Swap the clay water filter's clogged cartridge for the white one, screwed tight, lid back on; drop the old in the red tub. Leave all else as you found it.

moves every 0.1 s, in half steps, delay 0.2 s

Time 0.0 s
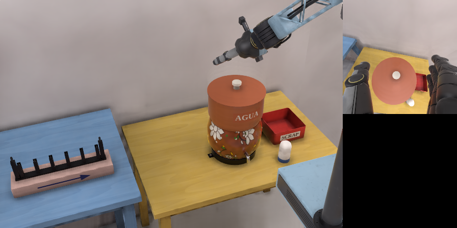C535 R555690617477564573591487540153t500408676i530590678m500590678r470590678e627573495

hold
Ri500503499r500503499
Ri500513494r500513494
Ri500520490r500520490
Ri500528482r500528482
Ri500522485r500522485
Ri500515489r500515489
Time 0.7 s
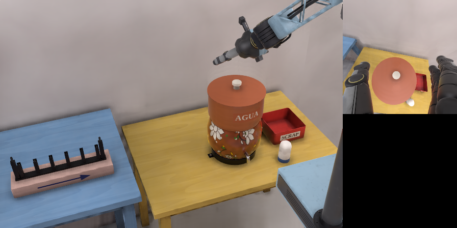C535 R555690617477564573591487540153t500408676i530605672m500590678r470605672e627573495

Ri500508494r500508494
hold
hold
R500508500496508502500t500504500m500497500
R498520500492520503500t500507500m500493500
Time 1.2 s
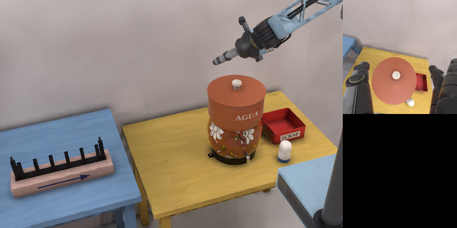C535 R555690617477564573591487540153t500407676i530624658m500590678r470624658e627573495

R496536500486530505500t500510500m500490500
R496546500483536507500t500511500m500489500
R496552500483536507500t500510499m500490499
R496552500485534507500t500508499m500490499
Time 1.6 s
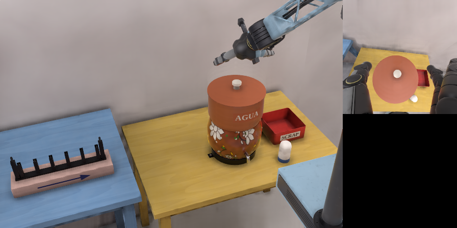C535 R555695617486569571596492526143t500416676i530623658m500581679r470623658e622574501

R498550500487532507500t500506499m500489499
R500544500490526505500t500506500m500489500
R500532500492518503500t500507500m500489500
Rt500508500m500489500
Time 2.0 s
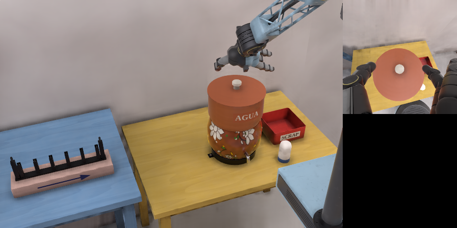C535 R554704617498575567600498505122t500425676i530623658m500570678r470623658e616576508

Rt500508500m500488500
Rt500509500m500488500
Rt500509500m500488500
Rt500509500m500488500
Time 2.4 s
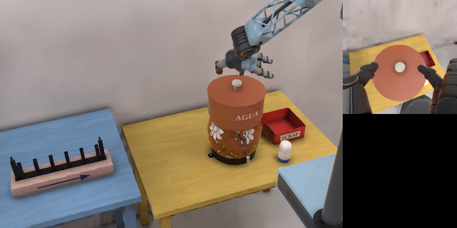C535 R554708617502577564600500497101t500432676i530623658m500557678r470623658e613578511

Rt500509500m500489500
R500502500t500509500m500495500
R500516502t500509500m500496500
R502534506t500510500
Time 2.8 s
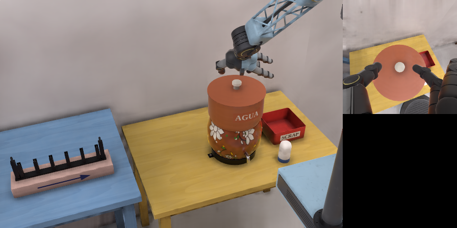C535 R554708617502577564600500497078t500441676i530623658m500543678r470623658e613577511

R501548508t500511500
R501554510t500502500
R499552508t500504500i500500499m500490499r500500499
R500546506t500501500i500501499m500499500r500501499
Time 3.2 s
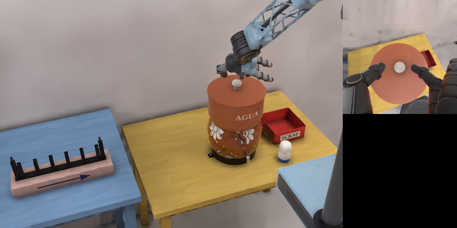C535 R554714618502577564600500497064t500452676i530623658m500539678r470623658e609579515

R502538506t500505500
R502530504t500505500
R502520502t500506499i500502498m500493499r500502498
Rt500501500i500503497m500501501r500503497
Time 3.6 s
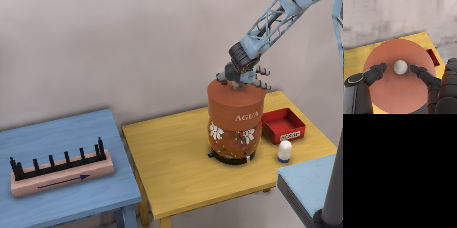C535 R554724620502577564600500497058t500455676i530621660m500536678r470621660e604582521

Rt500501500
Ri500505496m500505501r500505496
Rt500501500i500503497m500498500r500503497
Rt500505500i500503497m500493500r500503497
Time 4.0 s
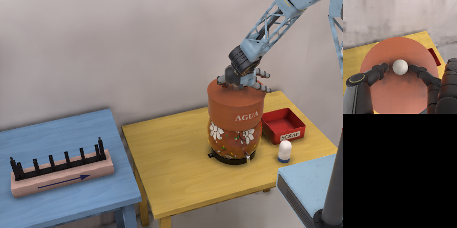C535 R555726620502577564600500497055t500458676i530621660m500537678r470621660e602583522

Rt500508500m500489500
Rt500511500m500488500
Rt500512500m500488500
Rt500512500m500494500
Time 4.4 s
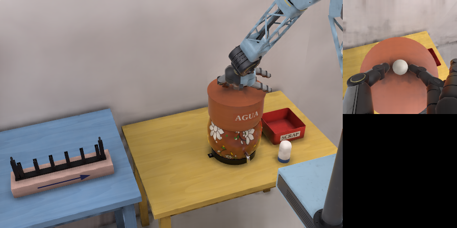C535 R554726620502577564600500497047t500462676i530624657m500532679r470624657e602583522

Rt500501499i500499501m500496498r500499501
Rt500506497i500495504m500485494r500495504
Rt500508496i500493506m500480492r500493506
R500500500t500511496i500493506m500478491r500493506
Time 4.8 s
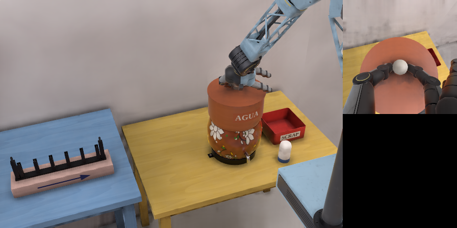C535 R554726620502577564600500497032t500471676i530624657m500526679r470624657e602583522

Rt500513495i500492506m500476490r500492506
Rt500515495i500492506m500473489r500492506
Rt500517494i500492506m500470487r500492506
Rt500517494i500492505m500469486r500492505
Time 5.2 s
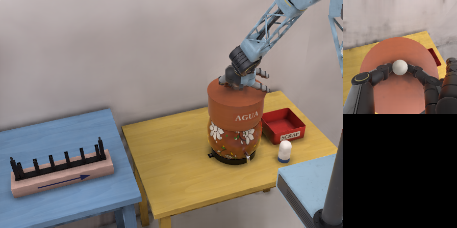C535 R555727620502577564600500497028t500472675i530617663m500523678r470617663e602583523

Rt500520493i500492505m500467485r500492505
Ri500492505r500492505
R498484498i500492505m500468486r500492505
R496468498
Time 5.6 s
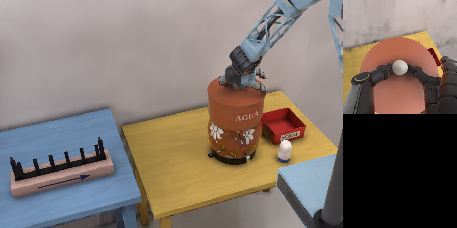C535 R555727620502577564600500497027t500472675i530606671m500522677r470609669e602583523

R482448493500494500500r500492505
R463438479500488500500
R432454467500480500500
R407476457502474500500
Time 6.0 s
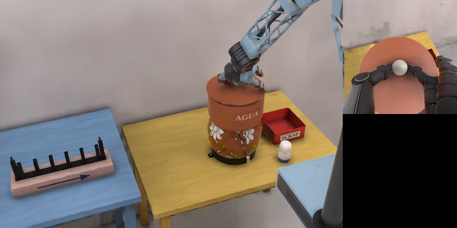C535 R553722620501577564600500499027t500472675i530600675m500522678r470606671e605582520

R397494454502470500500m500468485r500496502
R397496452500470500500
R399494451500470502500
R397494452500470502500t500520493r500494503
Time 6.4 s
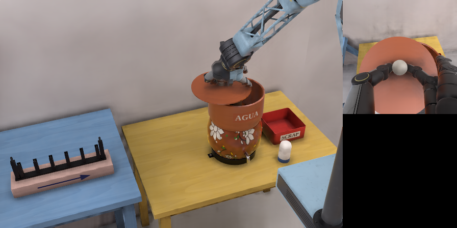C535 R536717612490577563599499516027t500472675i530599675m500522678r470605671e605581516

R397494452500468502500
R401498455500468500500
R401508455500468502500r500493504e464514505
R405520455500468502500
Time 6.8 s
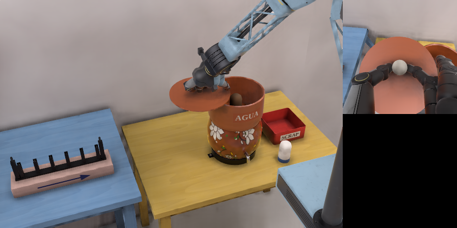C535 R512717601476577559592500539027t500472675i530599675m500522678r470605671e598583518

R413542460500470502500
R428562467500472502500
R450578476500476500500e448540550
R467582482500480500500e461542563
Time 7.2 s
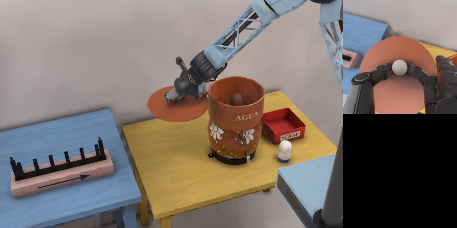C535 R494722593465577553583500556028t500472675i530599675m500522678r470604672e591586520

R485586491500486502500e470550578
R496596496500488502500e474560588
R502606498500488502500e477568599
R504612498498488502500
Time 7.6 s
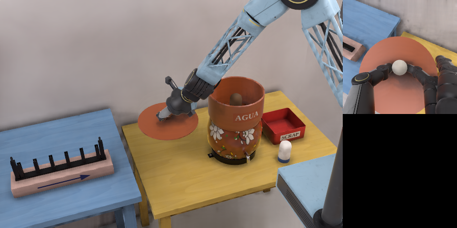C535 R485743589457577547573499568028t500472675i530599675m500522678r470604672e580598537

R506610500498490502500
R506610500500490502500
R506610500500490502500
R506610498500490502500
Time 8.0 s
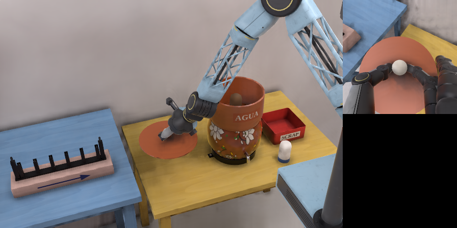C535 R485764589454577544569500573028t500472675i530599675m500522678r470604672e575610552

R506606500500490500500
R506598498500492500500
R506582498500492502500
R506564496500494502500
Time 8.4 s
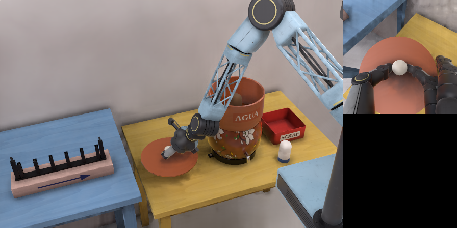C535 R485787589451577541563499578028t500472675i530599675m500522678r470604672e571630569

R506542500
R504524500500498500500
R504512498
R504508498
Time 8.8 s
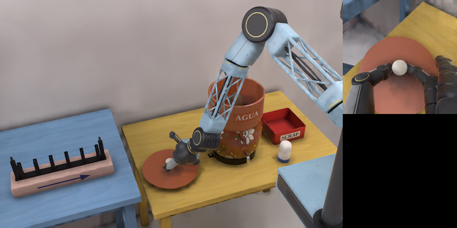C535 R485803589449577539560500580028t500472675i530599675m500522678r470604672e569646578

R504506498
hold
hold
Rt500485500m500508500r500500501
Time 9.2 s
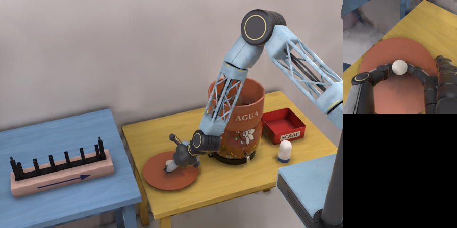C535 R485804589449577538559499580027t500472675i530599675m500522678r470604672e568647578

Rm500506499
Rt500484501
Rt500484500m500506499r500499500
R502510500t500494500m500509500
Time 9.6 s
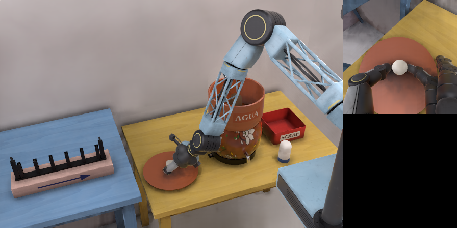C535 R485804589449577539559498581044t500460675i530599675m500527677r470605672e568647578

Rt500500499m500510501
Rt500504500m500511501r500501499
Rt500506500
Rt500508500
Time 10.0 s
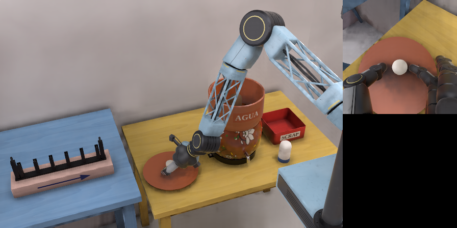C535 R485804589450577540559497580060t500454675i530599675m500537678r470604673e567647577

R502510500t500510500
Rt500510500
hold
R502506500t500504500r500500501
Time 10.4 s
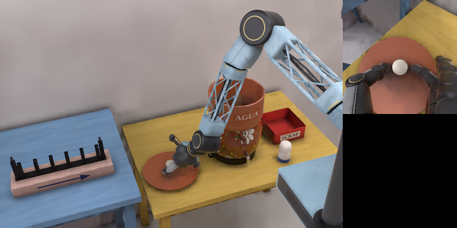C535 R485804589449577539559498580057t500461675i530599675m500541678r470604673e567647577

R506486498t500499500r500502499
R508462497t500496500r500501500
R508444495t500494500i500503498m500501500r500503498
R508442495t500491500i500514491m500505500r500511493
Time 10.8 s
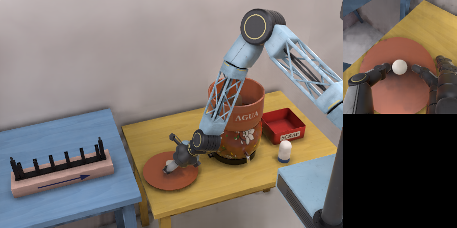C535 R486801589449577539559499580055t500463675i530599675m500541678r470605672e569643577

R506448494t500488501i500515490m500508500r500515489
R506458496t500487501i500516489m500511500r500513490
R502476498t500487500i500514490m500512500r500509492
Rt500490500i500511492m500508500r500509492
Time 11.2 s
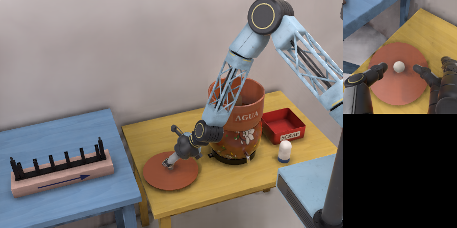C535 R487790588449577538559500580073t500452676i530613666m500548678r470616665e573633573

R500500500m500504500r500509492
Rr500507494
Ri500501498r500503497
Ri500501499r500504496
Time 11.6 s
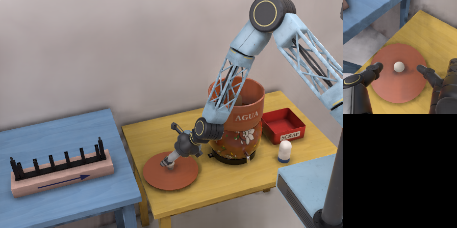C535 R487789587449577538559500580089t500443676i530623658m500556678r470620661e573632572

Rt500498501i500500501m500502501r500502498
Rt500490503i500492507m500510502r500496503
Rt500480503i500479515m500517502r500489508
Rt500471500i500474517m500528500r500480513
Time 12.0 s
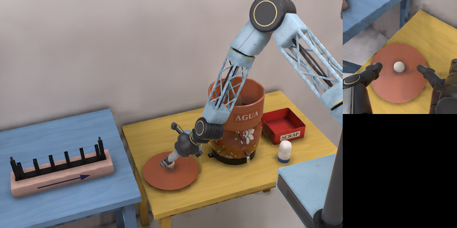C535 R487789587449577538559500580096t500440677i530623658m500559679r470619662e573632572

Rt500476499i500481511m500521499r500477512
hold
Rt500493499m500508498
Rt500494498i500496501
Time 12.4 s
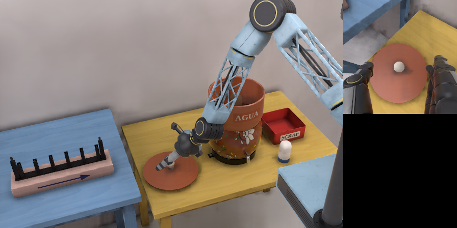C535 R487789587449577538559500580149t500412678i530595677m500584679r470592679e573632573

Rt500496498
R500480500494506502500t500501499i500492502m500497500r500497500
R502448502486514501500t500506500i500491501m500492500r500493500
R504416504480522503500t500509500i500489500m500489500r500490500
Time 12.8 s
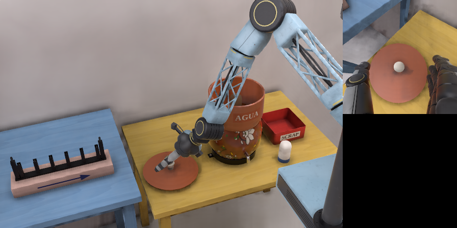C535 R487789587449577538560500580153t500408676i530592678m500590678r470590678e573632573

R504400502476528502500t500511499i500490499m500489499r500490499
R504404502474530500500t500509499i500491499m500490499r500490499
R502418502480524501500t500508499i500491499m500490499r500490499
R500434502484520499500t500507500i500490500m500490500r500489500
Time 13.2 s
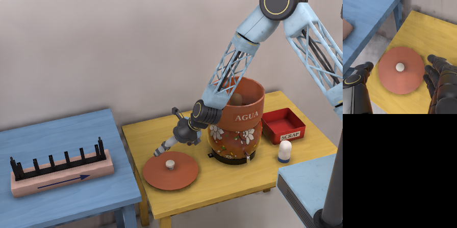C535 R488772588453581535572512568134t500419676i530578679m500576678r470578678e578619564

R502444502486518499500t500507500i500489500m500489500r500489500
R500450500488514499500t500507500i500489500m500489500r500489500
R502466500492510499500t500508500i500488500m500488500r500489500
R502480502494506498500t500508499i500488500m500488500r500488500
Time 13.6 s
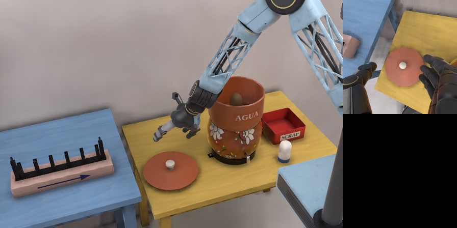C535 R489759588458585531581519556114t500427676i530566678m500564678r470565678e578605547

R500484500496506500500t500509499i500488500m500488500r500488500
R496482500498506500500t500509500i500488500m500488500r500488500
R502486502498506500500t500510500i500489500m500495500r500495500
R500486500498504500500t500511500i500495500m500495500r500495500
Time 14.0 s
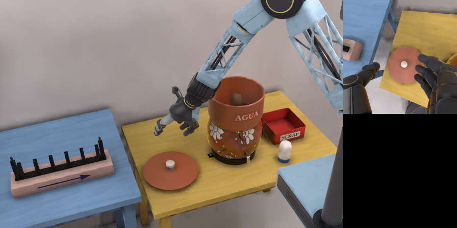C535 R489754589460587529584522550088t500437676i530551678m500548678r470550678e571600530

R502482500498506500500t500511500i500496500r500496500
R504480500496506500500t500510500
R500482498t500501500r500499500
R500486502498504498500t500507500i500495500m500496500r500495500
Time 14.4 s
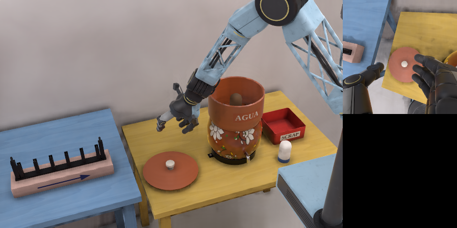C535 R489751589460587529585523547074t500447676i530545678m500544678r470545678e567599521

R502484502496506498500t500502500i500499500m500500501r500499500
R500484498496506500500t500501500
R500486500498506500500t500503500i500502500m500502500
R504484504496506500500
